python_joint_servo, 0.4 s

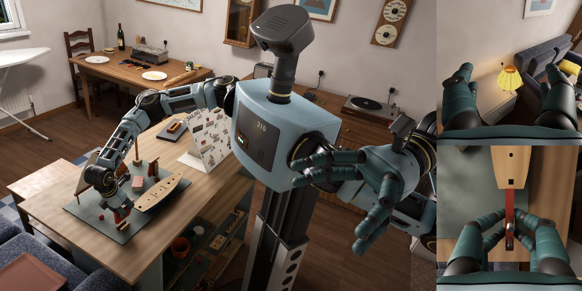R joints 73 34 -103 71 -94 85 99, 463 -250 98, -30 -18 -94, -51 86 0, 5, tips 19 -10 130, 19 11 131, -19 11 131, -19 -11 130. L joints 116 127 -51 134 -65 73 -79, 307 409 646, 94 -10 -33, -9 -100 2, 112, tips 19 66 131, 19 -66 131, -19 -66 131, -19 66 131. Torso joints 927. Base. Camera 614 596 924, -45 -71 -54, -87 49 8
right.servo_j([1.277, 0.597, -1.793, 1.248, -1.635, 1.476, 1.728])
right.gripper.move(0.005)
right.move_thumb(0.019, -0.010, 0.130)
right.move_index(0.019, 0.011, 0.131)
right.move_middle(-0.019, 0.011, 0.131)
right.move_ring(-0.019, -0.011, 0.130)
left.servo_j([2.032, 2.220, -0.885, 2.332, -1.133, 1.268, -1.386])
left.gripper.move(0.112)
left.move_thumb(0.019, 0.066, 0.131)
left.move_index(0.019, -0.066, 0.131)
left.move_middle(-0.019, -0.066, 0.131)
left.move_ring(-0.019, 0.066, 0.131)
torso.move(0.927)
base.move(0.000, 0.000, 0.000)

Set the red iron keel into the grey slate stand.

right.servo_j([1.267, 0.459, -1.778, 1.209, -1.627, 1.499, 1.824])
right.gripper.move(0.000)
right.move_thumb(0.019, 0.011, 0.118)
right.move_index(0.019, -0.021, 0.109)
right.move_middle(-0.019, -0.021, 0.110)
right.move_ring(-0.019, 0.020, 0.110)
left.servo_j([2.033, 2.222, -0.887, 2.332, -1.132, 1.268, -1.388])
